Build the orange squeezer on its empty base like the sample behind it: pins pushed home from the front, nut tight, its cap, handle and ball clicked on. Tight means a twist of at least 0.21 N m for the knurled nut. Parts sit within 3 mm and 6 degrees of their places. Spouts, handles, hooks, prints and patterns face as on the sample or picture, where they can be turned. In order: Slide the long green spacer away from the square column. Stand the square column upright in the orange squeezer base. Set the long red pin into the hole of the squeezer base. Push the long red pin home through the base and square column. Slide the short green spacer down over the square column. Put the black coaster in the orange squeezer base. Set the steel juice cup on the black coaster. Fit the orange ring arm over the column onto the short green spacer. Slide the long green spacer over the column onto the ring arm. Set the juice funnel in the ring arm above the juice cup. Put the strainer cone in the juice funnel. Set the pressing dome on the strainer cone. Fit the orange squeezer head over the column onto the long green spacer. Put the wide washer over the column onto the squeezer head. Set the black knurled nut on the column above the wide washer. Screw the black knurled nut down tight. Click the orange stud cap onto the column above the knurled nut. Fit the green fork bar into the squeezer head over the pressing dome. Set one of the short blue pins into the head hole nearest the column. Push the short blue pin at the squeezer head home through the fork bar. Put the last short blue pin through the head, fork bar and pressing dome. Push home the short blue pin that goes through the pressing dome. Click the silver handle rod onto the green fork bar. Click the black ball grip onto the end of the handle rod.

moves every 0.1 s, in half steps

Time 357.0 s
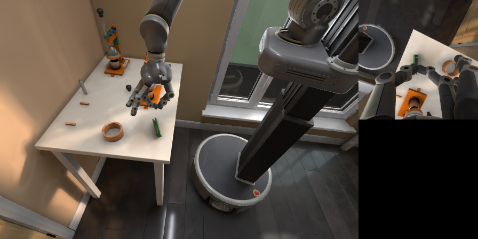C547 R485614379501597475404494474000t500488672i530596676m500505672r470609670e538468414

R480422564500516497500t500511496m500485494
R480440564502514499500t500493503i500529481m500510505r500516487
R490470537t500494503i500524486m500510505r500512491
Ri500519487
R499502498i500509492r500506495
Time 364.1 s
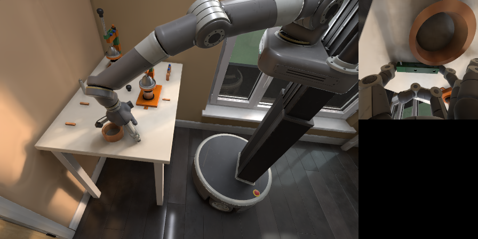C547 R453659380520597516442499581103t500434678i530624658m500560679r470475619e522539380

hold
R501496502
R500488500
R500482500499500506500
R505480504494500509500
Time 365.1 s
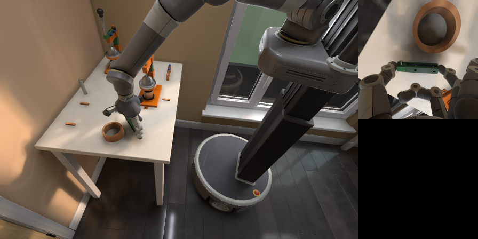C547 R457654381498600500442499582103t500434679i530624658m500560679r470475619e523510382

R520498513480502530500
R516500511480502527500
R514502509482500523500
R514502509484498522500
R513502508484500522500
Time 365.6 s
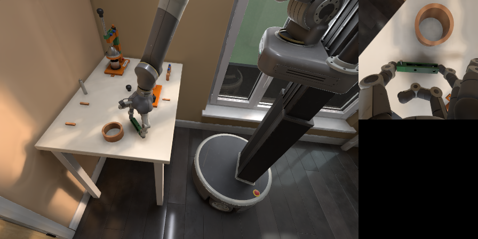C547 R461654384474595484443498582103t500434679i530624658m500560679r470475619e521499409

R512502509483500520500
R512504509483500520500
R512504509482500523500e514556644
R513506508480500527500e524570639
R516508508477500529500e538592649
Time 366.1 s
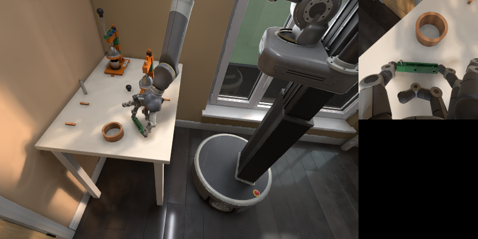C547 R464654385454584471443498582103t500434679i530624658m500560679r470475619e523510445

R517508510475500531500e555608651
R516510511477500529500
R516512508479500528500
R515514506481500524500
R512516506484498519500
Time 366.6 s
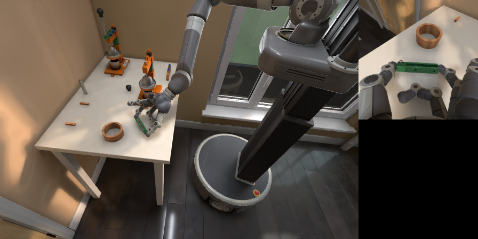C547 R468656387435563457444499583103t500434679i530624658m500560679r470475619e540538476

R508516504490498513500
R506514501495500506500
R503510500
R502506499498500501500
R500504500
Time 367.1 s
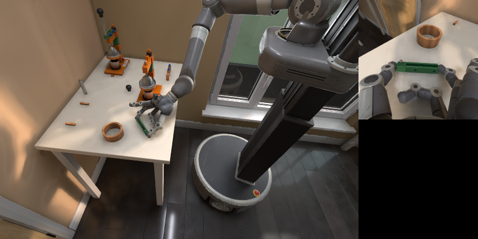C547 R469658388431556454444499583103t500434679i530624657m500560679r470475619e546548481

hold
hold
Rt500495498m500503500
Rt500482497m500514499
Rt500476494m500518498
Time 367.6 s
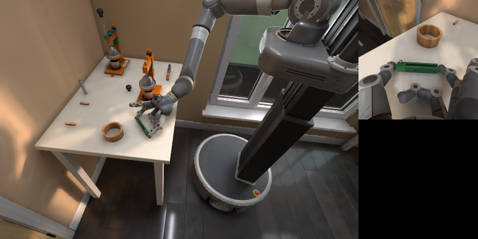C547 R469659388431556454444499583113t500428678i530624657m500564679r470475619e547549481

Rm500515498
Rt500488497m500509499
Rt500497500m500503500
Rt500503502m500500501
Rt500506502
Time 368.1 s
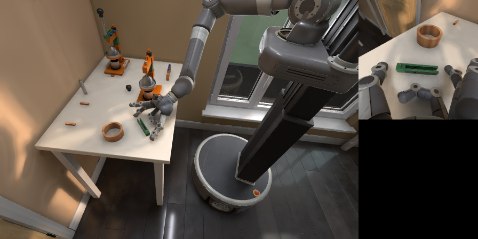C547 R469659388431556454444499583145t500412675i530624657m500579678r470475619e547549481

Rt500507501
hold
Rt500504501
Rt500502500
R500498500t500501500
R500490500
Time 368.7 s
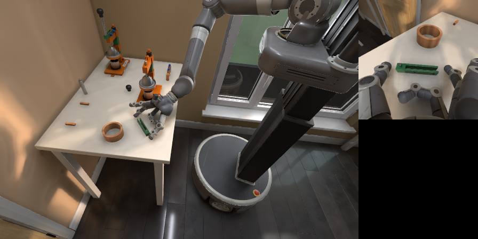C547 R469658388431556454444499583137t500418676i530624657m500579678r470475619e547549481

R500480500
R501466502t500499500
R500456500
R500462500
R502474499
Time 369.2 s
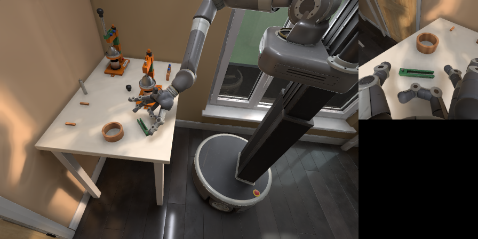C547 R469649388431556454444499583138t500417676i530624657m500579679r470475619e546541483

R500486500
hold
hold
hold
R500494500497502490500t500518500i500500499m500493499r500537551
R499488498496504481500t500522500m500489499r500612559
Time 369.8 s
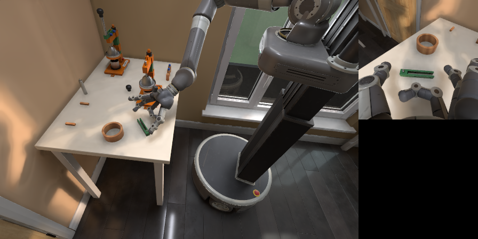C547 R469648388432557454444500583137t500418676i530624657m500578679r470475622e545537482

R499490498495504479500t500519500m500489500r500647524
R499494498495504479500t500513500m500488500
R498494501496506478500t500510500m500487500
R498494501496506478500m500488500
R499496498497506480500t500501500m500488500
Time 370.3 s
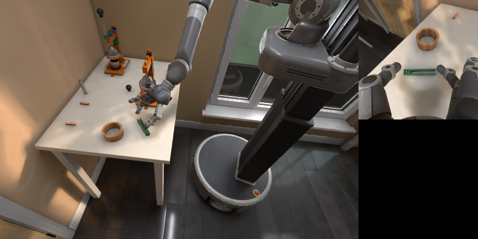C547 R469646388443568453450517585090t500444676i530619662m500557678r470622660e540525478

R498498501499508478500t500496500m500488500
R497496500499508478500t500499500m500488500
R497496500499508478500t500506499m500488500
R500496500500508480500t500510500m500488500
R500496500500510480500t500511500m500488500
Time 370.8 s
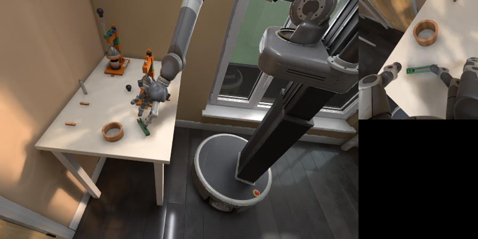C547 R469645388454577456462527588069t500446676i530619662m500539678r470622659e534514468

R497496500500510480500t500512500m500495500
R497496500503510480500t500512500m500495500
R500496500503512480500t500512500m500497500
R499496498503512480500t500508500m500499500
R499496498504512482500t500504499i500504496m500491498r500501499
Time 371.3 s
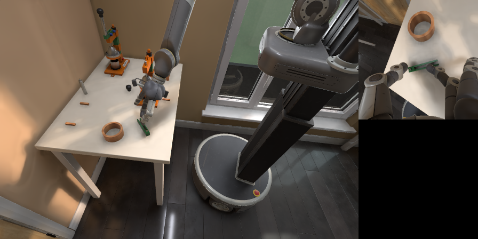C547 R469644388465585461478532592046t500462676i530619662m500531678r470622659e529502454

R499496498504514482500t500503500i500505495m500499500r500502498
R499496498504514482500t500505499i500505495m500495499
R499496498504514485500t500512497i500502498m500486496r500499501
R499496498504516485500t500502500i500506495m500499500r500503497
R497496500505516484500t500500501i500505496m500507502r500504496
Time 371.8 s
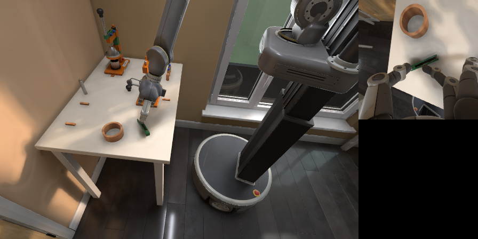C547 R468644387474591468496532595026t500471674i530618663m500520675r470621660e525494437

R498498497506514485500
R499498496506516485500i500503497r500505496
R500498497506518485500m500502500
R499496498508516487500i500502498r500503497
R498498497509516488500i500504496
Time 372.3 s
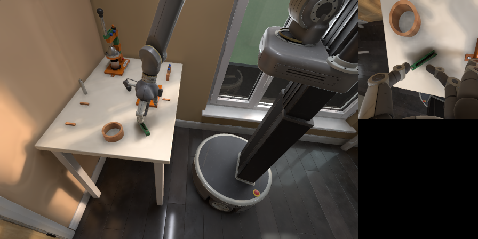C547 R468643387483596476515527595039t500468676i530621660m500530678r470625657e524489416

R499500496506518488500
R499500496506518488500
R500500497507518490500
R500500497507518490500
R499500496508520491500
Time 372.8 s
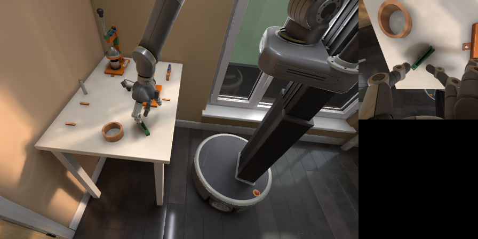C547 R468643386490598484535519592039t500468676i530622660m500530678r470625656e525490399

R499500496508520491500
R500500497507518492500
R499502498507518492500
R499502498507520492500
R500502497507520492500
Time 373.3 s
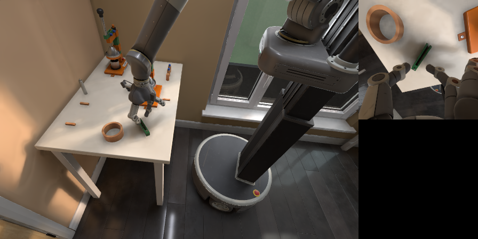C547 R468643385495600492553509584039t500468676i530622660m500530678r470625656e527493385

R500502497507520492500
R499502498505522494500
R500504500506522495500
R500504500506520495500
R500502500506520495500
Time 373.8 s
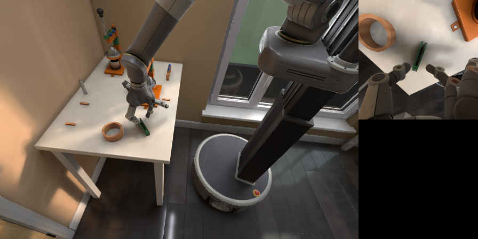C547 R468644385500600498569501572039t500468676i530622660m500530678r470625656e529498376

R500502500505520496500
R500502500505522496500
R500504500505522496500
R500508500505520496500
R500518500503514498500
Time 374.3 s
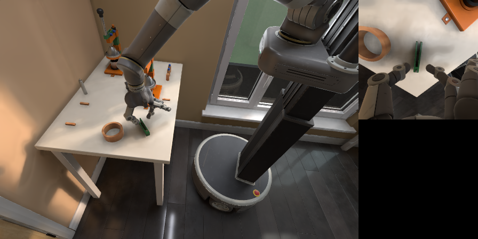C547 R468645385504600503582495556039t500468676i530622660m500530678r470625656e530502370

R500526500502508499500
R500520500
hold
hold
hold
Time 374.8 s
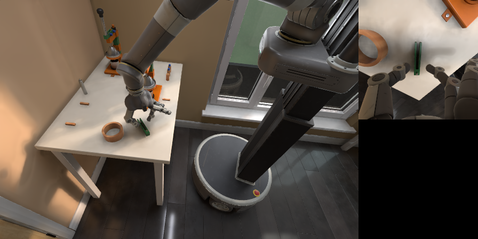C547 R468649385505600503584494553039t500468676i530622660m500530678r470625656e529506370

hold
hold
hold
R498518501500502500500
R498536501
R500540500
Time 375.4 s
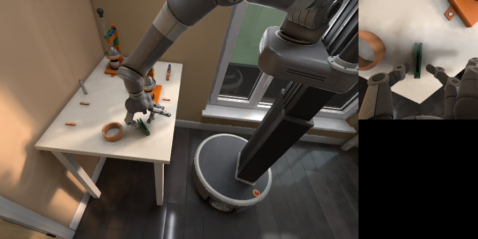C547 R468653385505600503585494553039t500468676i530622660m500530678r470625656e528510370

R501534502
R500524500
R502518499
R502510499
hold
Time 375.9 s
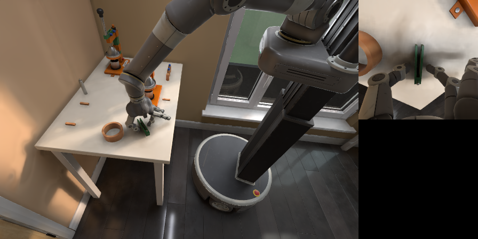C547 R468659385504600503585495553038t500469676i530622660m500530678r470625656e527514370

Rt500499500
hold
Rt500503500i500503497m500496500
Rt500511500m500488500
hold
Rt500511500m500490500
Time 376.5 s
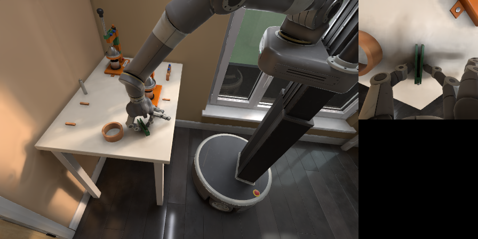C547 R468659385504600503585495553027t500473675i530621660m500523678r470625656e527514370

Rt500504500m500495500
Rt500504501m500499500
Rt500503499i500503497m500493497r500498502
Rt500508497i500499500m500485494r500493506
R502504503t500512495i500495504m500479491r500493506
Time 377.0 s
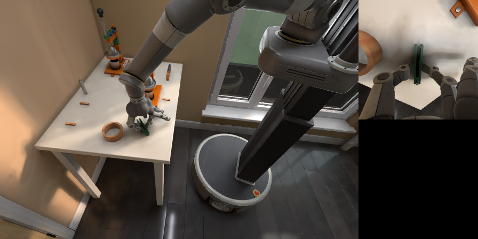C547 R468659385504600503585495553014t500479676i530617663m500516677r470621660e527514370

R502496503i500494505m500481492r500492506
R502488503t500513495i500495504r500492506
R500478500i500496503r500492506
R502474499r500492505
R502482499i500497502r500492505
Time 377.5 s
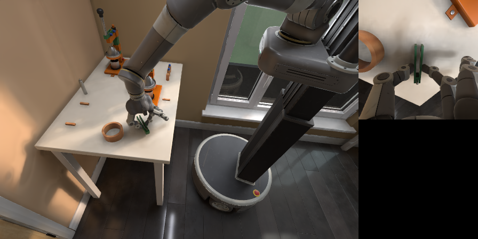C547 R468655385505600503585495553014t500479675i530610669m500516677r470609669e528511370

Rr500492505
Rr500492505
Rr500492505
R500494500
R498474501i500499501r500497501
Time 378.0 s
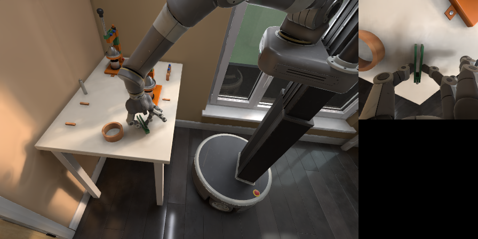C547 R468653385505600503585494553014t500479675i530608670m500516677r470598675e528510370

R498450501500504500500
R501424504500510500500
R500406507499516498500r500497501
R500398513499520498500
R500396520499522498500
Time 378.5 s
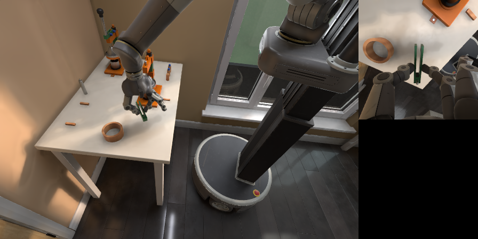C547 R468630387505600501591495541014t500479675i530606672m500516677r470595676e533495369

R500398530499522498500
R499402543500522497500
R498410554500522497500
R499418563499522498500
R499426576499522498500
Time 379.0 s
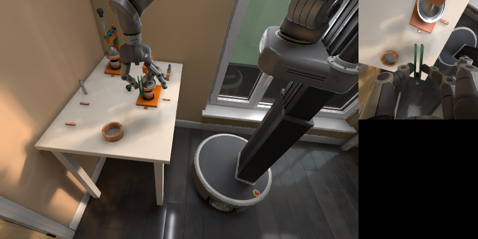C547 R468605401506600499598495521013t500479675i530606672m500516677r470595676e539479375

R499436586499522498500
R499448593499522498500
R498454598499522498500
R500460597499522498500
R499464593499522498500
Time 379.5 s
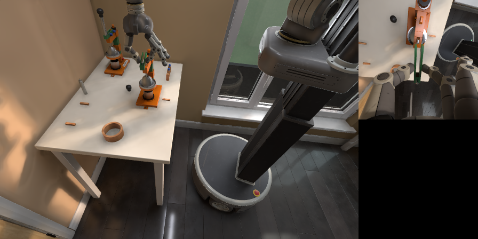C547 R468592424506600497600494501013t500479675i530606672m500516677r470595676e538472387

R498472578500516500500
R498484561500512500500
R500500540
R500516527500504500500
R500530513
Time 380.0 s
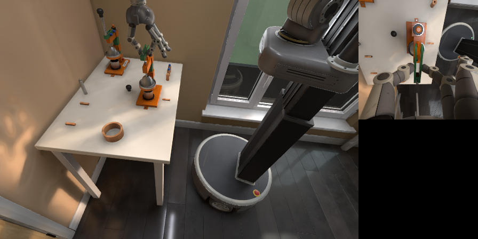C547 R467591440506600496599494491013t500479675i530606672m500516677r470595676e535473395

R501538504
R500528500
hold
hold
hold
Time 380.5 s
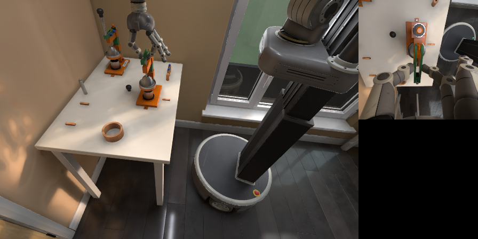C547 R467595440506600496599494491013t500479675i530606672m500516677r470595676e533476395

hold
hold
hold
R503504500496500501500
R501510502494500502500
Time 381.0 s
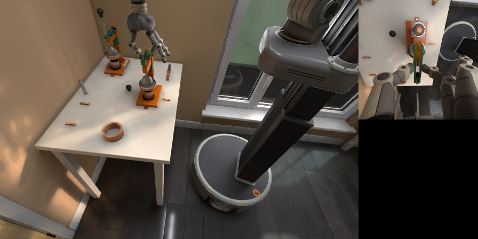C547 R468596440506600494599494491013t500479675i530606672m500516677r470595676e533476396

R501512502
R500512500497500500500
R502516499
R501520502
R500520503
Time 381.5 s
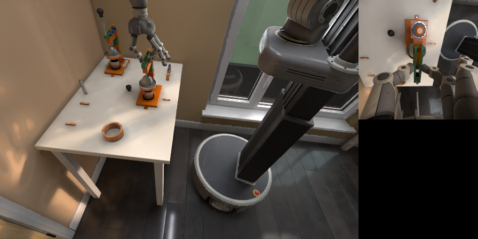C547 R468601440506600492599494491013t500479675i530606672m500516677r470595676e531478397

R500516500
R500510500
R500506500
hold
hold
Rt500510496m500486495
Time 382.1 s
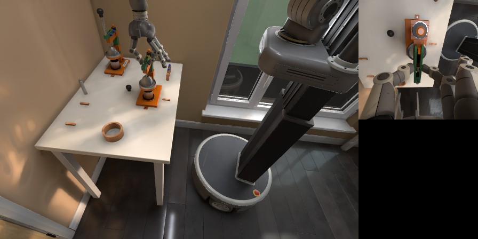C547 R468603440505600492599494491013t500480675i530606672m500516677r470595676e531480397

Rt500503499i500501500m500495499
Rt500499500m500501500
Rt500498500m500502499
Rt500497500i500500501m500503499
Rt500496500i500498502m500503500
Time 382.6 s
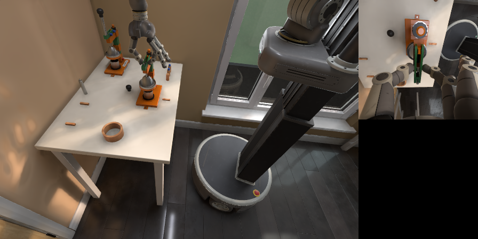C547 R468603440505600492599494491020t500477675i530607671m500520677r470595676e531480397

Rt500492500i500508494m500508500r500514492
Rt500494500i500512491r500517491
Ri500510493m500505500r500517490
Ri500512491r500514490
R501496502i500509493r500513490
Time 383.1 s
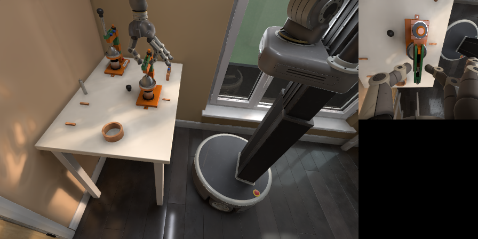C547 R468603440506600492599494491033t500471675i530620661m500527678r470616664e531480397

R501478502
R500458500i500503497r500506496
R502448499i500502498r500503498
R501448502
R506462511498498501500
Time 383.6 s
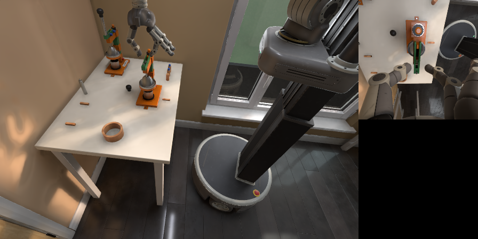C547 R468591441505600492599494491033t500470675i530624657m500527678r470625657e534474397

R509474526498496501500
R520482550496492501500
R530488570493490500500
R535494588493488500500
R537494597493486500500
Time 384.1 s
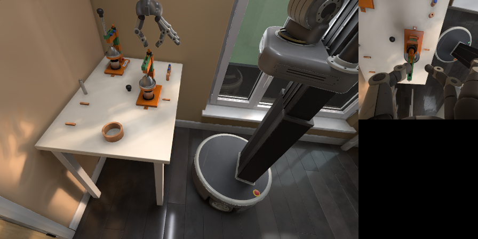C547 R475588458505599488600495501033t500470675i530624657m500527678r470625657e536470408

R541496599491484502500
R542500601490484500500
R541502602490484500500
R539506600493484500500
R540514597493484500500
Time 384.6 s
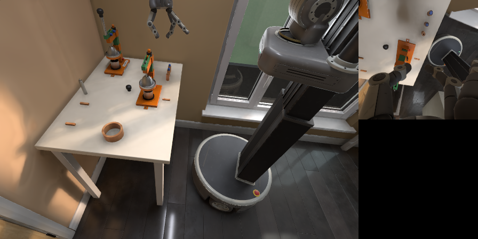C547 R487588486507598481599496517033t500470675i530624657m500527678r470625657e536472429

R539528593492486499500
R532544583492486499500
R526560568493486500500
R520576547494486499500
R513590530494486499500
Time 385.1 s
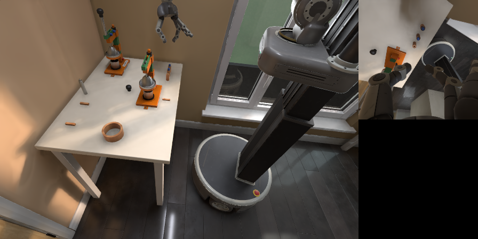C547 R494604504512596474595497531033t500470675i530624657m500527678r470625657e534486450

R505600516493486500500
R499606506493486500500
R500606500494488499500
R499602498497490500500
R499586498498494501500
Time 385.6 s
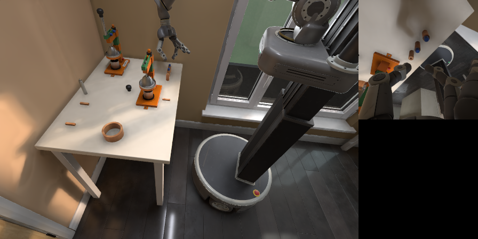C547 R495633506516594470591498542033t500470675i530624657m500527678r470625657e530509460

R500564500
R500532500
R500510500
R500500500
hold
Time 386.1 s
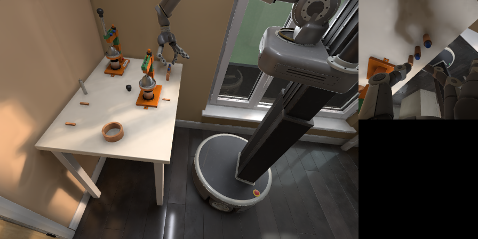C547 R495639506516594470591499542033t500470675i530624657m500527678r470625657e530516462

hold
hold
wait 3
R499518498
R499536498499500498500
R499540498
